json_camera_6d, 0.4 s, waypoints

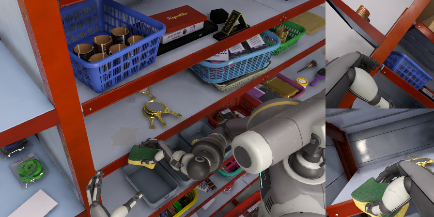R -66 153 1056, -91 30 29, -13 -86 49, 45, tips 13 9 105, 18 66 105, 3 66 106, -11 64 103, -24 60 92. L -94 166 667, 33 -63 70, 90 43 -4, 81, tips 13 10 103, 18 -89 104, 3 -89 105, -11 -90 102, -24 -88 86. Camera 1976, 2 -73 -68
{"right": {"position": [-0.066, 0.153, 1.056], "rotation": [-0.394, -0.410, -0.823, -0.131, -0.861, 0.492], "gripper": 0.045, "thumb": [0.013, 0.009, 0.105], "index": [0.018, 0.066, 0.105], "middle": [0.003, 0.066, 0.106], "ring": [-0.011, 0.064, 0.103], "little": [-0.024, 0.060, 0.092]}, "left": {"position": [-0.094, 0.166, 0.667], "rotation": [0.276, -0.647, -0.711, 0.904, 0.426, -0.037], "gripper": 0.081, "thumb": [0.013, 0.010, 0.103], "index": [0.018, -0.089, 0.104], "middle": [0.003, -0.089, 0.105], "ring": [-0.011, -0.090, 0.102], "little": [-0.024, -0.088, 0.086]}}

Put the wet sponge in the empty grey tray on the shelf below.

{"right": {"position": [-0.044, 0.218, 1.105], "rotation": [-0.521, -0.499, -0.693, 0.010, -0.815, 0.579], "gripper": 0.030, "thumb": [0.013, 0.016, 0.105], "index": [0.018, 0.063, 0.105], "middle": [0.003, 0.063, 0.105], "ring": [-0.010, 0.063, 0.102], "little": [-0.023, 0.060, 0.092]}, "left": {"position": [-0.094, 0.166, 0.667], "rotation": [0.276, -0.647, -0.711, 0.904, 0.426, -0.037], "gripper": 0.081, "thumb": [0.013, 0.010, 0.103], "index": [0.018, -0.089, 0.104], "middle": [0.003, -0.089, 0.105], "ring": [-0.011, -0.090, 0.102], "little": [-0.024, -0.088, 0.086]}}
